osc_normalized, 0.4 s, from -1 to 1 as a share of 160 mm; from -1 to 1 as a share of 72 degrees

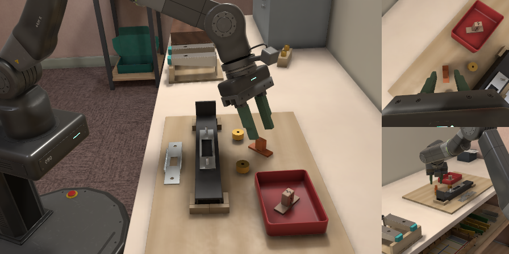R 760 -29 68, 39 -17 -91, -40 -92 0, 42. Camera 889 -665 482, -35 77 -53, 92 38 -6

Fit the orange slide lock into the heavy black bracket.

[-0.001, 0.002, -0.060, 0.000, 0.000, -0.007, 0.24]
